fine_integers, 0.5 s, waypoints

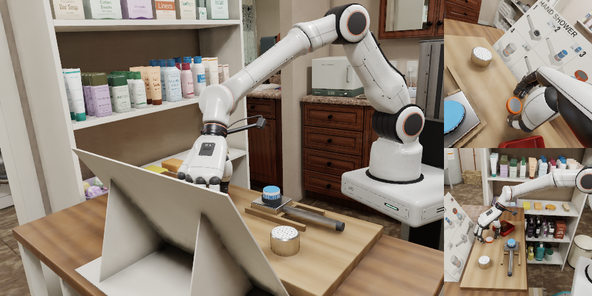R 698 46 47, 0 0 -100, 66 75 0, 58, tips 21 27 177, 34 106 178, 9 107 178, -15 57 94, -30 55 85. Base. Camera 982 779 446, -37 -88 -28, -91 40 -6
69789,4650,4712,-11094,-29383,3,5831,2123,2684,17682,3381,10637,17821,902,10652,17771,-1467,5672,9372,-3014,5524,8486,0,0,0

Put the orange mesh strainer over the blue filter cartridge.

69831,4638,4395,-11098,-29418,-3,4861,2148,3150,17681,3396,10011,17816,902,10150,17770,-1393,5697,9391,-3030,5517,8503,6,7,-2
